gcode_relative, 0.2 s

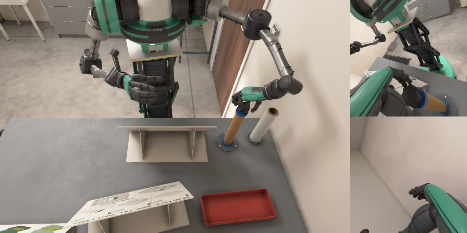R 450 -79 488, 36 93 11, 84 -38 39, 96, tips 15 -12 123, 21 106 124, 4 106 125, -13 107 122, -28 104 102. L 488 298 316, 1 -1 -100, 74 68 0, 58, tips 15 -10 124, 24 -83 125, 6 -83 125, -10 -40 66, -22 -39 59. Base. Camera 956 -162 987, -57 18 -80, 25 97 4

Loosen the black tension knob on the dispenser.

T2 G91 G1 X0.1 Y-0.5 Z1.2 A0.2 B0.2 C-24.1 S58.0
